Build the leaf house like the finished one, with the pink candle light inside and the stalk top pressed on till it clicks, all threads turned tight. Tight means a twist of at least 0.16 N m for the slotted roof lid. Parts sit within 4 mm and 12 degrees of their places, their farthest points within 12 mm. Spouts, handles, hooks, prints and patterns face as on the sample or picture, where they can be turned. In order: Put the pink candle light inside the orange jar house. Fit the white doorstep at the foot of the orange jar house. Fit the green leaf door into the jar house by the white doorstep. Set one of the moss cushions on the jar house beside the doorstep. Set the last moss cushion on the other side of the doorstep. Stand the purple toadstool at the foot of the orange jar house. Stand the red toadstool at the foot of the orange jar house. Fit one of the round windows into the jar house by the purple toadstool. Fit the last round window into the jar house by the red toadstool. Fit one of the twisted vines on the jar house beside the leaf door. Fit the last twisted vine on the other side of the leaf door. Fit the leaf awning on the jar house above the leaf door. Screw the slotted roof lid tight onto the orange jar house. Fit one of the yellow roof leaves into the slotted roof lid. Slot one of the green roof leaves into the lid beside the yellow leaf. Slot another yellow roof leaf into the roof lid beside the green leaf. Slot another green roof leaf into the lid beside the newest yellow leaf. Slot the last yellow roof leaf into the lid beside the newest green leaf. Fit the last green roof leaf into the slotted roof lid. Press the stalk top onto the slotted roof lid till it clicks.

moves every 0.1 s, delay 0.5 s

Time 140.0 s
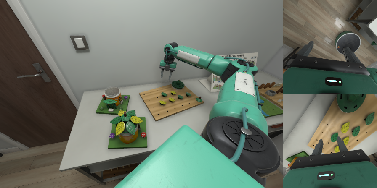C543 R553617421497600495592501461049e609564347 L353577213501600499580500561110e383526125 E462542

R524519511502502499500
R512517505
R504512501
R500505499
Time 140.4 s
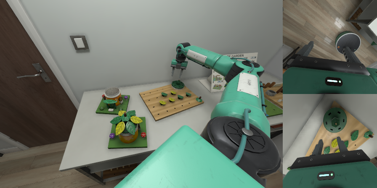C543 R575621432499600499590500456049e610564346 L353577213501600499580500561110e383526125 E462542

R500500499
hold
hold
hold
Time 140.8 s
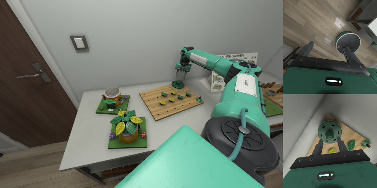C543 R582628435500600500589500454049e610565346 L353577213501600499580500561110e383526125 E462542

hold
R499498499
R498498499
hold
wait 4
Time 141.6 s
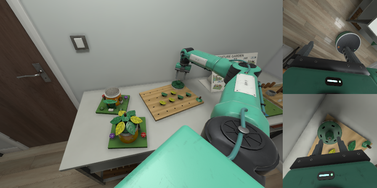C543 R582629435500600500589500454049e610566346 L353577213501600499580500561110e383526125 E462542

hold
R501506499
R501514499500501500500
R501520499
R501522499
R501518499
R500511499
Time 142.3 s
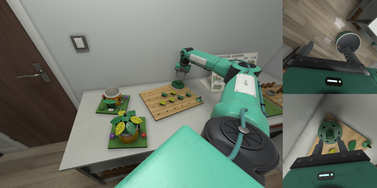C543 R582630435500600500589500454049e610566346 L353577213501600499580500561110e383526125 E462542

R500504499
R500501499
hold
R500499499501500500474
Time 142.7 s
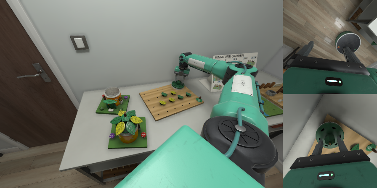C543 R582638435500600500588500453049e609567347 L353577213501600499580500561110e383526125 E462542

R500498499
hold
hold
hold
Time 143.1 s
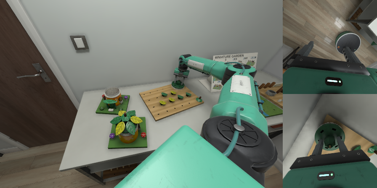C543 R582641435500600500589500453049e608568347 L353577213501600499580500561110e383526125 E462542

hold
R500491499
R498482498
R491472495500497500500
R482464492500494500500
R467464488500490500500
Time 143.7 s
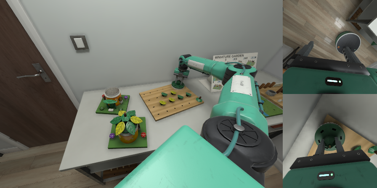C543 R582641435500600501588500453034e609568347 L353577213501600499580500561110e383526125 E462542

R454470483500486500500
R447478480499484500500e493495507
R445484479499483501500e489495509
R443487479500482501500e486498511
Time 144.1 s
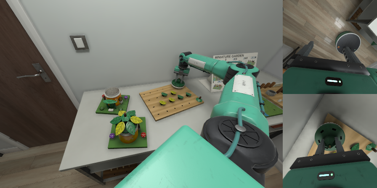C543 R579632434500600501590501456034e610566346 L353577213501600499580500561110e383526125 E462542

R443490479500482500500e483499513
R443491479500482500500
R443491479500482500500
R443492478500482500500
